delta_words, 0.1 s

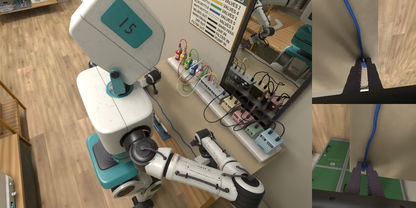R 281 925 258, 29 82 -50, 86 0 50, 13. L -84 925 906, -28 82 50, -87 0 -49, 14. Base. Camera 942, 0 78 63, 100 1 0

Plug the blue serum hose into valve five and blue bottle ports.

R down 2 tipaway 0 close 13 L right 1 down 2 away 1 tipaway 0 close 13 B500500500
